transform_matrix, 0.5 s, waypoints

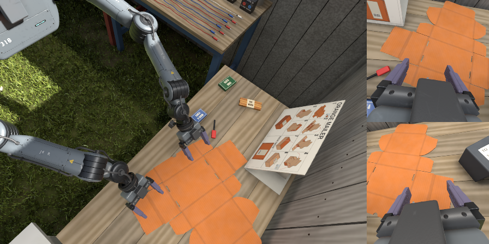R 799 -114 100, 69 8 -72, 11 -99 0, 94. L 804 173 100, 69 -7 -72, -10 -100 0, 94. Base. Camera 893 -192 1025, -21 41 -89, 77 63 10
right matrix: 0.711 0.110 0.694 0.799 0.077 -0.994 0.079 -0.114 0.699 -0.003 -0.715 0.100; gripper: 0.094
left matrix: 0.715 -0.099 0.692 0.804 -0.073 -0.995 -0.067 0.173 0.695 -0.003 -0.719 0.100; gripper: 0.094
base: 0.000 0.000 0.000

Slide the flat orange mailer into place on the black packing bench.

right matrix: 0.711 0.110 0.694 0.799 0.077 -0.994 0.079 -0.114 0.699 -0.002 -0.715 0.068
left matrix: 0.715 -0.099 0.692 0.804 -0.073 -0.995 -0.067 0.173 0.695 -0.002 -0.719 0.070
